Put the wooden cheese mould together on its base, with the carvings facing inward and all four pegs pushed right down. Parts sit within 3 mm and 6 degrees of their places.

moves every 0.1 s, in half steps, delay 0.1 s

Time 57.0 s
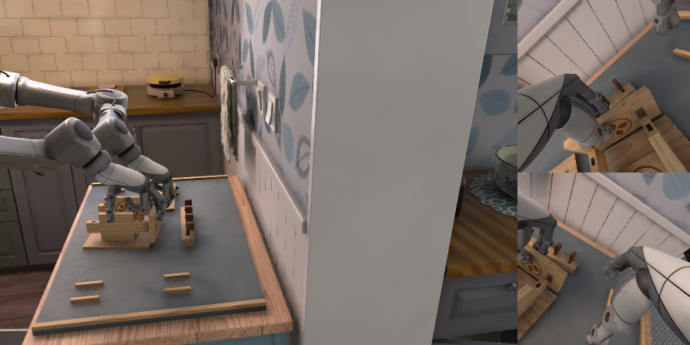C522 R425623493499599510599500515095t510496633i526606635m507606635r489544571e352549412 L428637535500600500400500498007t517461634i525438635m506438635r489454560e374587620

R498498504 L500496502t499481493
Lt499481493m499509496
R498498504 Lt499481493
Lt499481493
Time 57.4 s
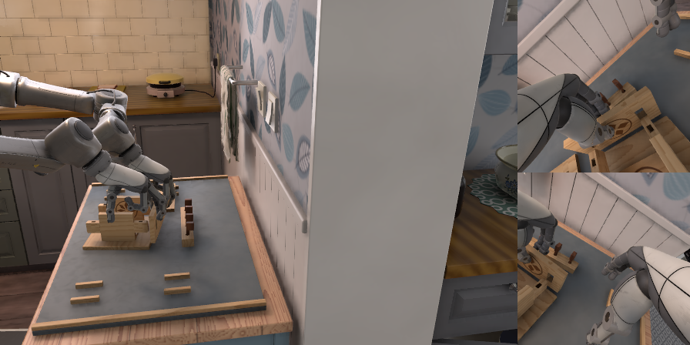C522 R425623494499599510599500515095t510496633i526606635m507606635r489544571e352549412 L429637535500600501400500498007t517461634i525438635m507438635r489454560e374587620

Lt499481493
L496498502t499481493
L490502503500502498500t499481493
L486506503500502496500t499481493
L486506503t499481493
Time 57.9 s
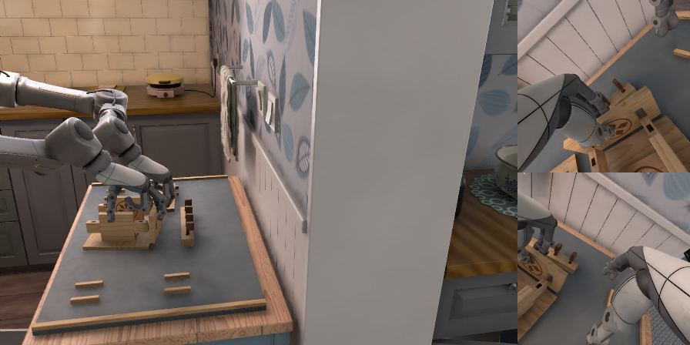C522 R425623494499599510599500515095t510496633i526606635m507606635r489544571e353549412 L428638535500600501400500498007t517461634i525438635m507438635r489454560e374587620

L490504503500500498500t499481493
L494504503t499481493
L496504500t499481493
Lt499481493
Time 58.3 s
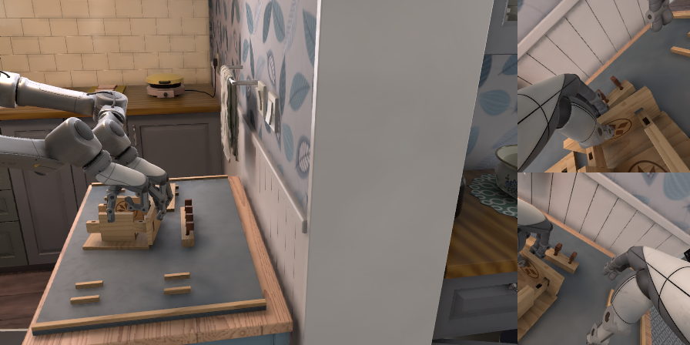C522 R425623494499599510599500515095t510496633i526606635m507606635r489544571e353549412 L426639535502600501400502499007t517461634i525438635m507438635r489454560e374589621

Lt499482493i498509497
Lt498482493
Lt498482494
Lt498482494
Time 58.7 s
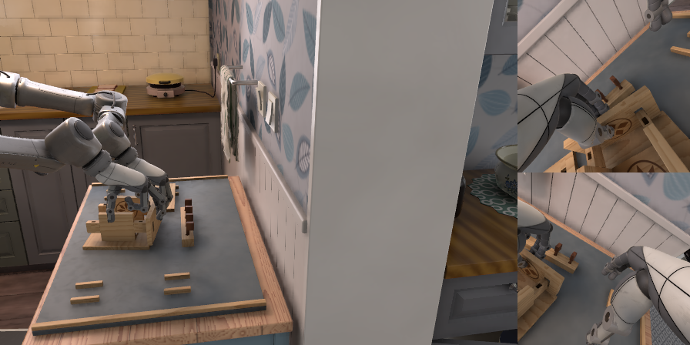C522 R425623494499599510599500515095t510495633i526606635m507606635r489544571e353549412 L426639535502600500400502499007t517461634i525438635m507438635r489454560e374589621

Lt498482494
L496498502t498481493
L492498503t498481493
L488498503t498481493
L484498503t498481493
L480498502t498482493
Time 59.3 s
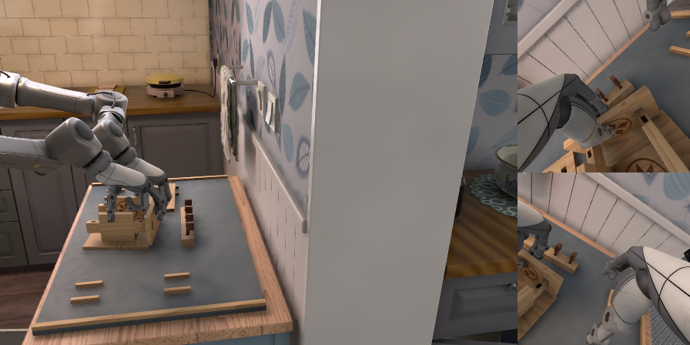C522 R425623494499599510599500515095t510496633i526606635m507606635r489544571e353549412 L425639535502600500400502499007t517461634i525438635m507439635r489454560e373589621

L474498500t498482493
L470498501t498482494
L472498503t498482494
L476498500t498482494
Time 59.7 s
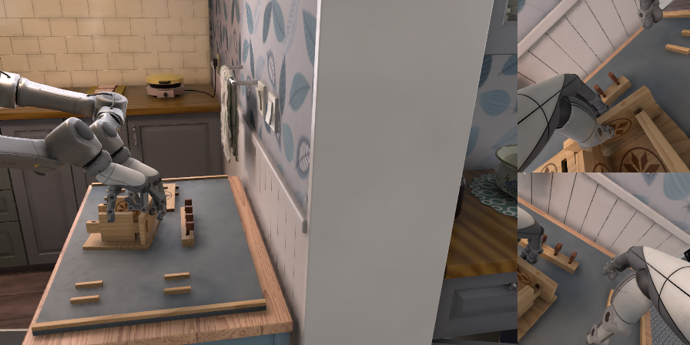C522 R425623494499599510599500515095t510495633i526606635m507606635r489544571e353549412 L421639535502600500400502499007t517461634i525438635m507439635r489454560e373590622

L482498500t497481493
L488498501t497481493
L492498503t497481493
Lt497482493
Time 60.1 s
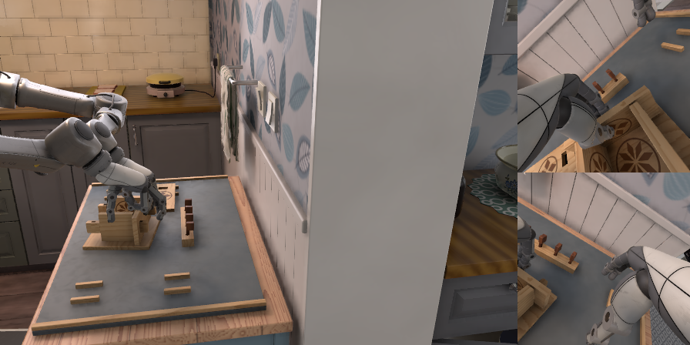C522 R425623494499599510599500515095t510496633i526606635m507606635r489544571e353549412 L417639535502600500400502499007t517462634i525438635m507439635r489454560e373591623

Lt497482493
L498498500t497482493
Lt498486495i499507497m500507497
Lt499495499i500502499m500502499
Lt500501500i500499500m500499500
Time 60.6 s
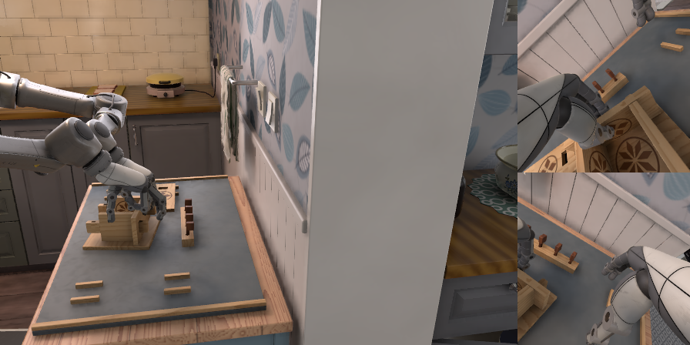C522 R425623494499599510599500515095t510495633i526606635m507606635r489544571e353549412 L417639535502600500400502499007t517462634i525438635m507439635r489454560e373591623

hold
Li500499500m500499500
Lt500500499i500499500m500499500
Lt500502500i500497500m500497500
Lt499505500i500495500m500495500r500501503
Lr500501506
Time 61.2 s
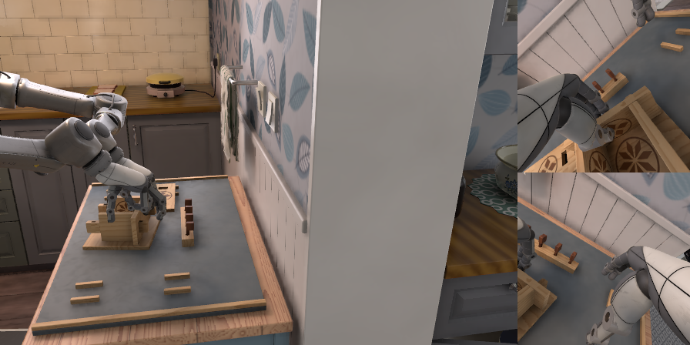C522 R425623494499599510599500515095t510495633i526606635m507606635r489544571e353549412 L417639535502600501400502499014t516465634i525435635m507435635r489454560e373591623

Lt500502500m500497500r500501506
Lr500501506
Lr500501505
L498496502t500502500i500498500m500498500r500501504e502492500
